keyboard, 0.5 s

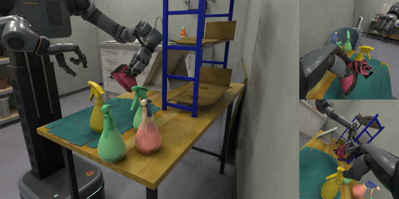R -270 155 792, 38 89 26, 72 -46 52, 22, tips 17 20 123, 26 73 125, 6 44 75, -13 40 67. L -95 198 927, -63 77 -11, -19 -1 98, 5, tips 18 -28 124, 24 -50 125, 6 -48 125, -12 -45 120. Base. Camera 413, 0 34 94, 100 1 0

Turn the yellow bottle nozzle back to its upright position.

R> d3 f20 w17 k11 q6 l2 L> x5
